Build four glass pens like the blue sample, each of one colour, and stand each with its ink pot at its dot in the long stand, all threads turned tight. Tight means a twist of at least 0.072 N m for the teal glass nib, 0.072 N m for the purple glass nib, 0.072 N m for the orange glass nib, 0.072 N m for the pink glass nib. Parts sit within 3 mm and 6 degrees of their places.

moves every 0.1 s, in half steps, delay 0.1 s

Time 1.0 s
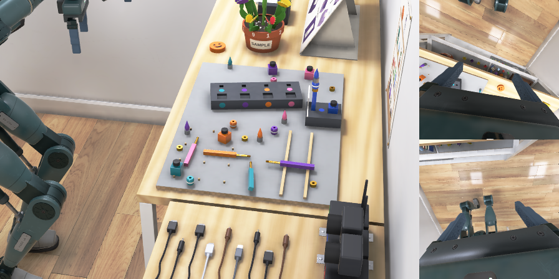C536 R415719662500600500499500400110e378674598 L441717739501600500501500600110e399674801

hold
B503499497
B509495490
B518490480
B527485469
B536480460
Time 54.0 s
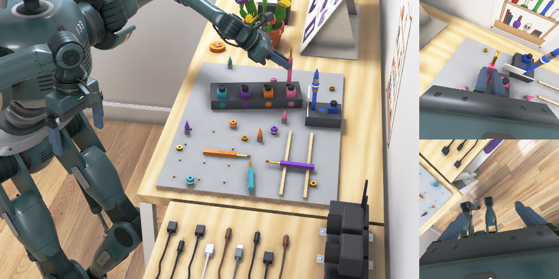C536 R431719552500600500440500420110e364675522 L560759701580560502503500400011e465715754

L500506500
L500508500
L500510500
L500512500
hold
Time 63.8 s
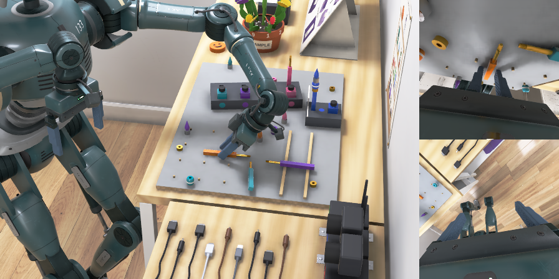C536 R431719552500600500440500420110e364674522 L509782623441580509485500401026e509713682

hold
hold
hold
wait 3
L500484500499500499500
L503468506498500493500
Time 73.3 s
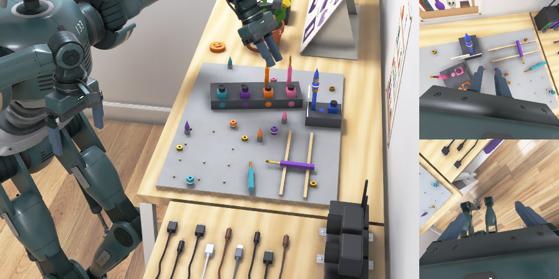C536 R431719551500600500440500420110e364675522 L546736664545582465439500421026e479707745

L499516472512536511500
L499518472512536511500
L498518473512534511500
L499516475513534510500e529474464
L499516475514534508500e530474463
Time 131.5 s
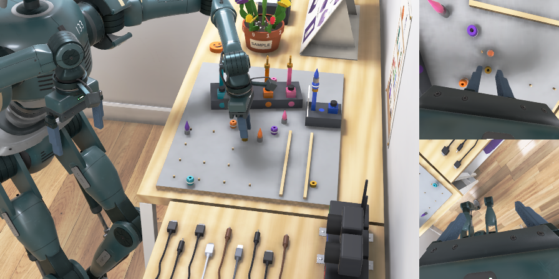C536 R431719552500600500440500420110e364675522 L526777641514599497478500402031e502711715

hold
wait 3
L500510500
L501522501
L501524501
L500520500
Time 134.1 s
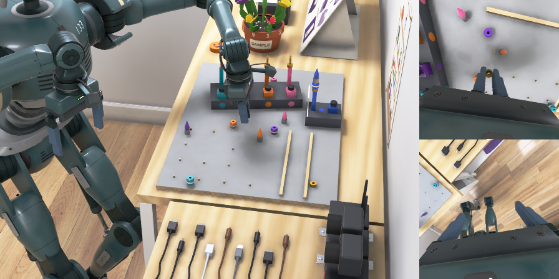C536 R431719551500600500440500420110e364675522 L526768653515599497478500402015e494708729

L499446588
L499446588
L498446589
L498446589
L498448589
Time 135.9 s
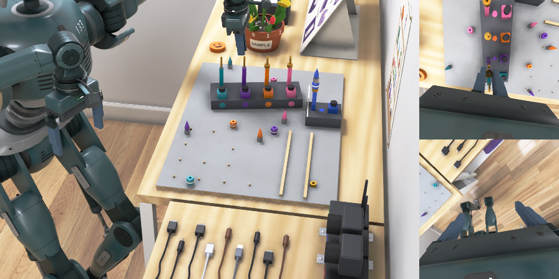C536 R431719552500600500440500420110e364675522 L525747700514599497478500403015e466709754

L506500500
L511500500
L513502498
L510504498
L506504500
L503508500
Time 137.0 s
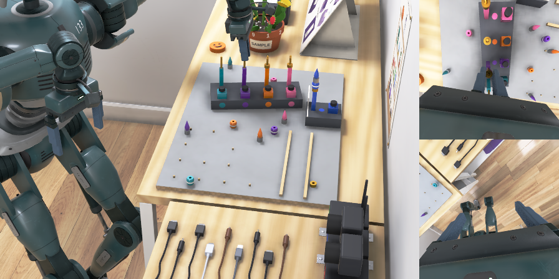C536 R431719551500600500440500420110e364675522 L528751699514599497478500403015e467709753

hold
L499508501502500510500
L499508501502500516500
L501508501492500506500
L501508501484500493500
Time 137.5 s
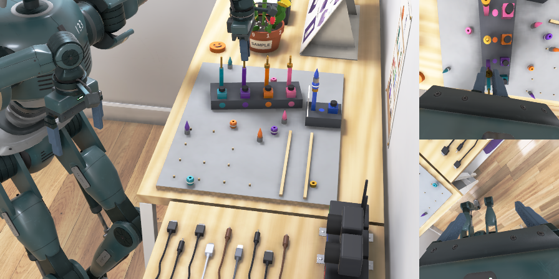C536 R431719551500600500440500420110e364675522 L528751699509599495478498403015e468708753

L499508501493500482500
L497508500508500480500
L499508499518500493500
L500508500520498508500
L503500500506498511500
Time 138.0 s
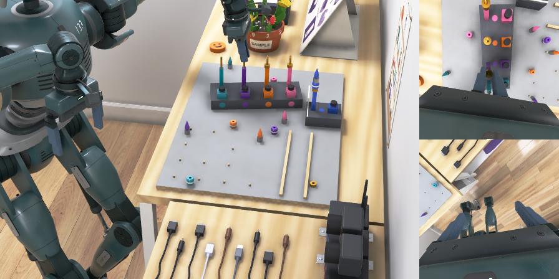C536 R431719552500600500440500420110e364675522 L527752699519598500478504403015e465709754

L500498500490500507500
hold
hold
L500500500499500499500
hold
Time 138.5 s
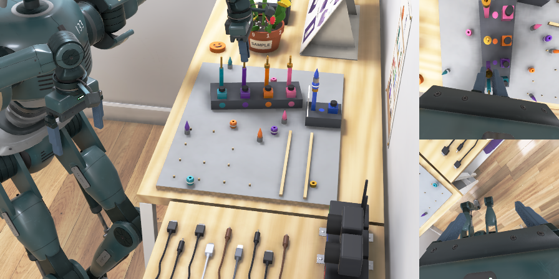C536 R431719551500600500440500420110e364675522 L528752699514599497478500402015e467708753

hold
L500506500
L500514500
L500524500
L500528500
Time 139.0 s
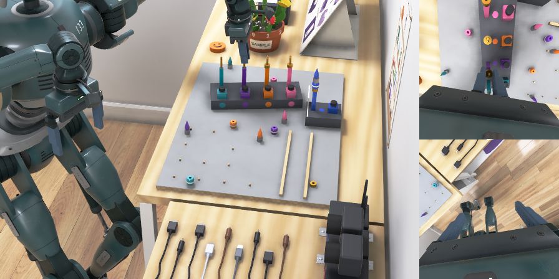C536 R431719551500600500440500420110e364675522 L528754699515599497478500402015e466708754

L500522500
L500514500e499506499
hold
hold
hold
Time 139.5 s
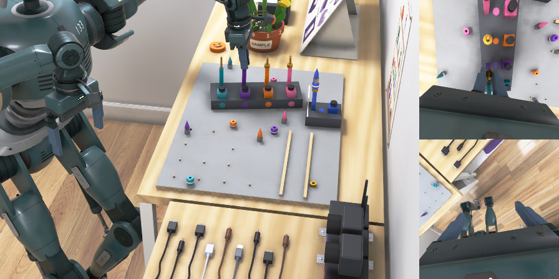C536 R431719551500600500440500420110e364675522 L528758699515599497478500402015e466709754

L500500500501500501513
hold
hold
hold
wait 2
L500478500
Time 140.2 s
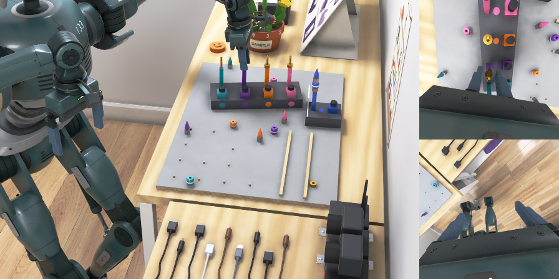C536 R431719552500600500440500420110e364675522 L528758699514599497478501402028e466709754

L501454499499500499503
L505434486
L513426469498500496500
L524444440498500493500
L532474414498500493500
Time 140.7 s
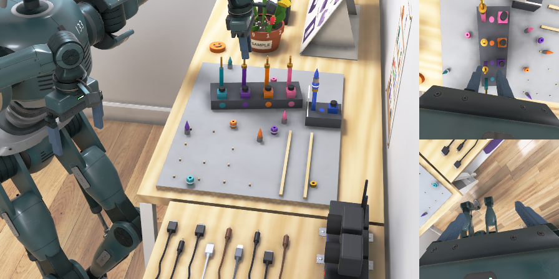C536 R431719552500600500440500420110e364675522 L529746696516599496478500402031e470708752

L537502400498500493500
L539520399498500493500
L539530399498500493500
L539534402500500492500e558492434
L539538399498500490500e556492427
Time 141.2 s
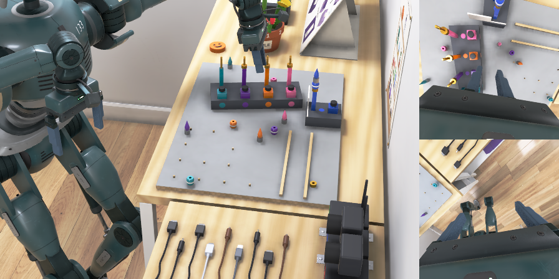C536 R431719552500600500440500420110e364675522 L539746671522597495478500402031e488706737

L539536399497500492500
L539536402497500492500
L537536400497500492500
L537538400497500492500
L539538399497500492500
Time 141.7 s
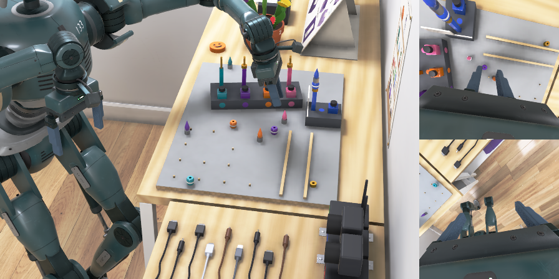C536 R431719552500600500440500420110e364675522 L549756643529596494478500402031e502706716

L539538399498502490500
L540536400498502490500e520508401
L540534403497500492500
L540534400497500492500
L539538399498500490500
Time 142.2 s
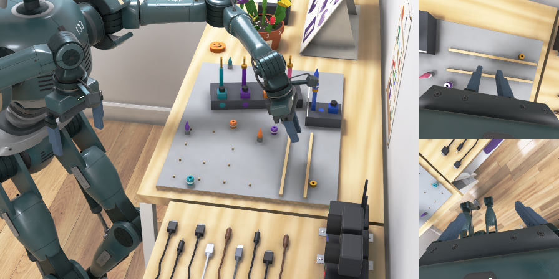C536 R431719551500600500440500420110e364675522 L559765616536593492478500402031e509709689

L539536402498500490500
L532534417498500493500
L527530437498500493500
L518522464
L511512486
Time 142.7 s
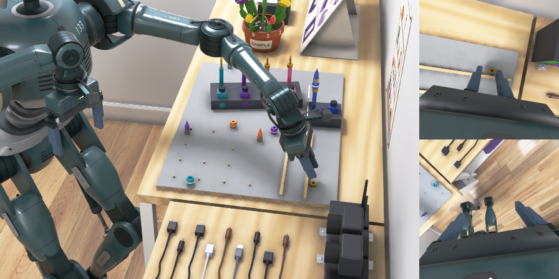C536 R431719551500600500440500420110e364675522 L568775593541591491478500402031e505716661

hold
hold
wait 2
L500500500
hold
hold
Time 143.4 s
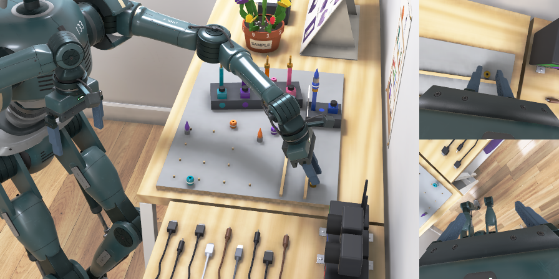C536 R431719551500600500440500420110e364675522 L569777591542590491478500402031e504717657

L499512501
L497522503
L497524503
L499520501
hold
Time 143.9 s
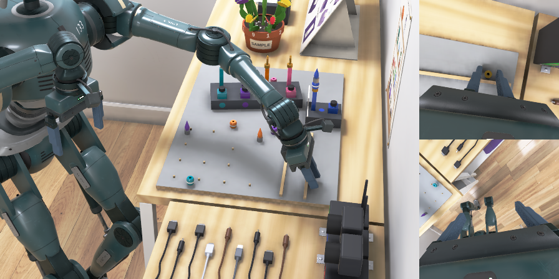C536 R431719551500600500440500420110e364675522 L569781591542590491478500402031e503718658

L500504500
hold
L500500500500500500469
hold
hold
hold
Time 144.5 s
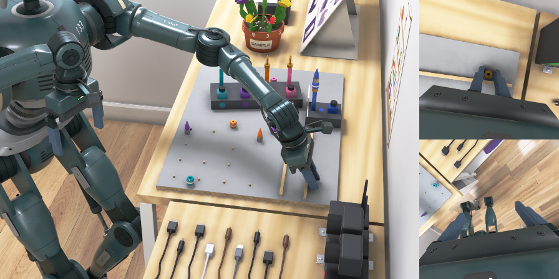C536 R431719551500600500440500420110e364675522 L569782591542590491478500402019e503719657

hold
hold
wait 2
L500486500
L497470506500502500500
L485460527500508500500
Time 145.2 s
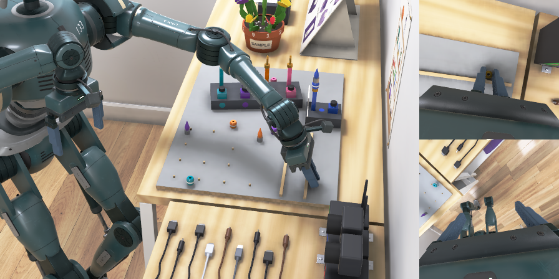C536 R431719551500600500440500420110e364675522 L569780591542590491478500403015e503719658

L473460554500512500500
L461464576499516501500
L452468587499518501500
L450470593501518501500
L448470595501518501500
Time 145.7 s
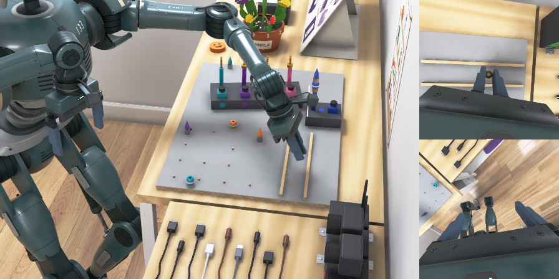C536 R431719551500600500440500420110e364675522 L559770608541590484465500406015e509713683

L450470593500518503500
L450470593500520503500
L450470590500520500500e464482610
L450470590500518500500
L451470592500518503500
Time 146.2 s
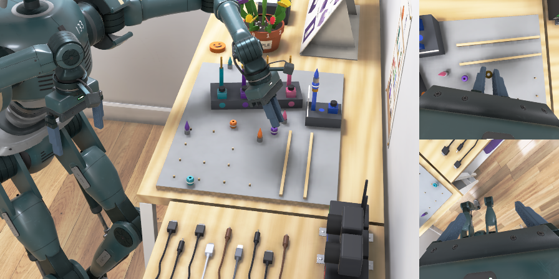C536 R431719552500600500440500420110e364675522 L546762633538590478449500414015e503709714

L451470592501518501500
L451470592500518500500
L450470593500520500500
L450470593500520503500
L450470593500518503500
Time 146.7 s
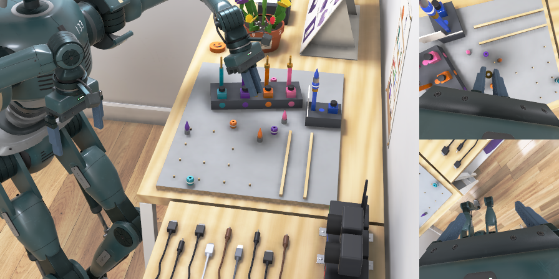C536 R431719552500600500440500420110e364675522 L531753660533590471434500425015e481707744

L451470592500518500500
L450470590500520500500e398514555
L450470590501520501500e399520548
L451472592501518501500e402520536
L450476593501518501500e396522531
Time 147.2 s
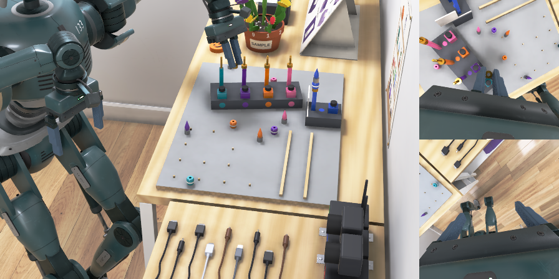C536 R431719551500600500440500420110e364675522 L518745685528590466422500437015e454710759

L453482590500518500500
L463498567499514501500
L477514544500510503500
L491518521501506501500
L497516509
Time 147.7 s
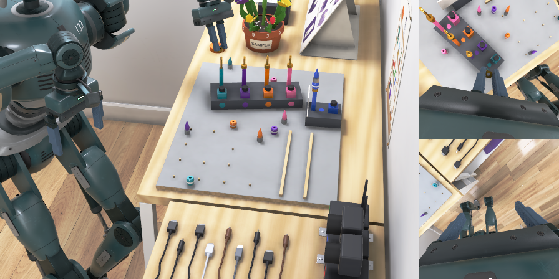C536 R431719552500600500440500420110e364675522 L509745700523590463416500446015e437714761

L499508501
hold
hold
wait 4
L504500496
L507500490
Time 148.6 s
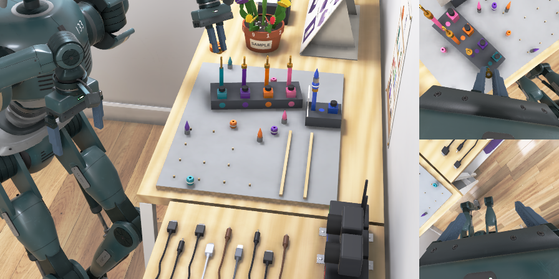C536 R431719552500600500440500420110e364675522 L509746700523590464416500446015e435714761

L507502490
L507504493
L504504496
L503508497
L499520499e494508500
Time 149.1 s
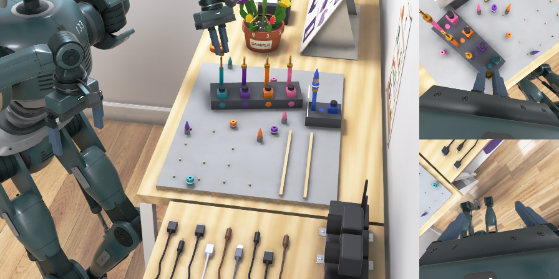C536 R431719552500600500440500420110e364675522 L511747698523590464416500446015e438713761

L499532499
L500522500
L500508500
hold
hold
L501508501
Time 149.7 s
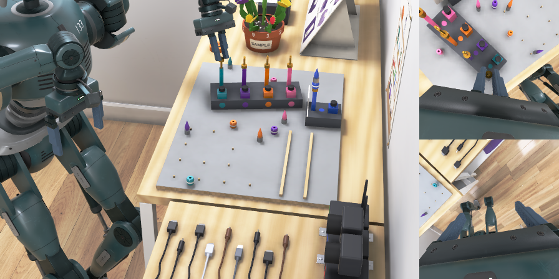C536 R431719552500600500440500420110e364674522 L510752698523590464416500446015e437714761

L500516500
L499522501
L499526501
L500520500
L500514500
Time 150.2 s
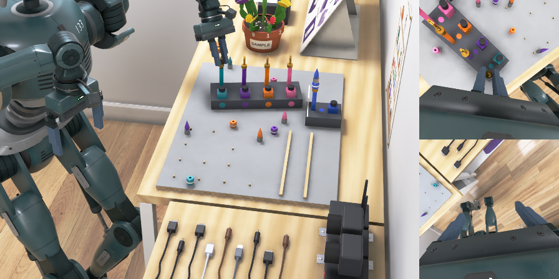C536 R431719552500600500440500420110e364674522 L510757698523590464416500447015e436714761

L500506500
hold
hold
L500502500500500500512
hold
hold
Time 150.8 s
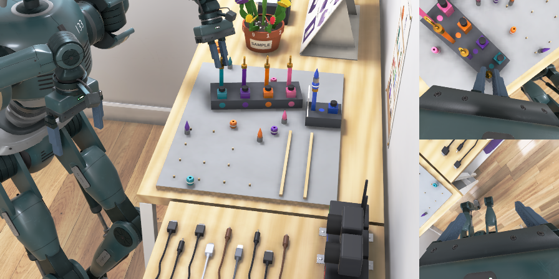C536 R431719551500600500440500420110e364674522 L510758698523590464416500446020e436714761

hold
hold
hold
L500482500
L501462501500500500507e507506498
L509438503e514504500
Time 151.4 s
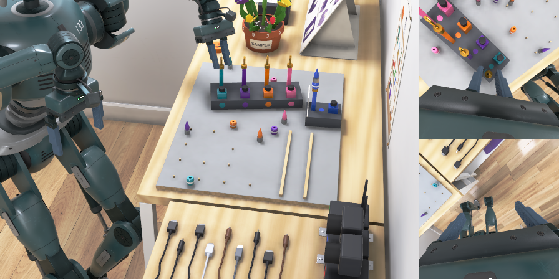C536 R431719552500600500440500420110e364674522 L510757698523590464416500446027e436713761

L519424507e527498498
L540436513e542492496
L561460520e555490492
L578488528e558490489
L590510533e556492487
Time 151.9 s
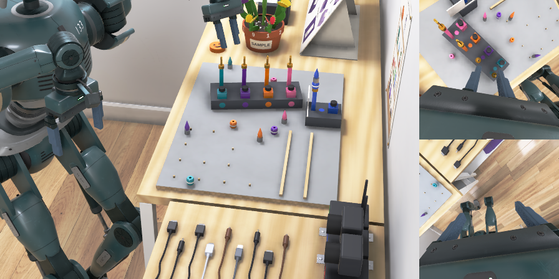C536 R431719551500600500440500420110e364675522 L518741701523590464416500446034e445713760

L590532533
L588544532
L578558528
L567572525
L551584521
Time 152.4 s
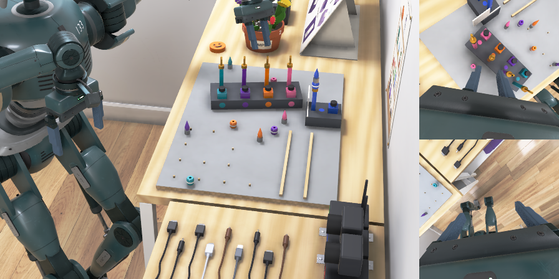C536 R431719551500600500440500420110e364675522 L541749709522590463415499447034e459710757

L539588518
L523582511
L511568505
L503550503
L501530501
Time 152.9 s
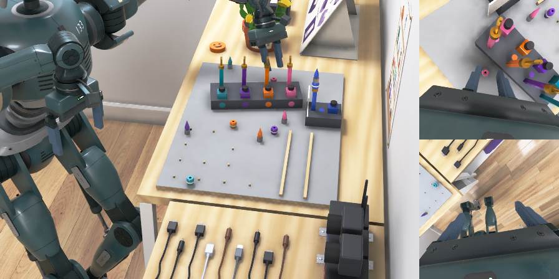C536 R431719552500600500440500420110e364675522 L551770713523590463415500447034e466709753

L500514500
hold
hold
hold
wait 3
L501508501
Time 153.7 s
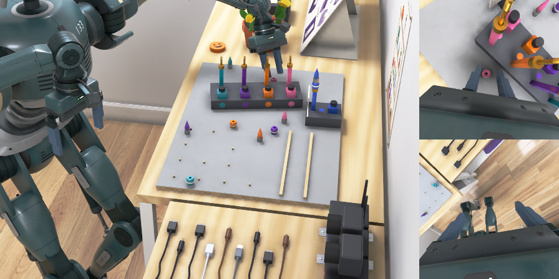C536 R431719551500600500440500420110e364675522 L551774713523590464416500447034e467709753

L503516503
L503524503499500499500
L500528503
L500524503
L500518500
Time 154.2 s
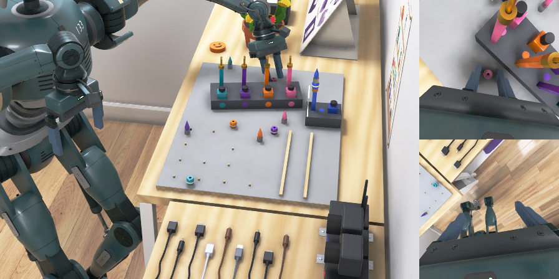C536 R431719552500600500440500420110e364675522 L551780714523590463415500447034e468709753

L500508500
hold
hold
L500500500500500500465
hold
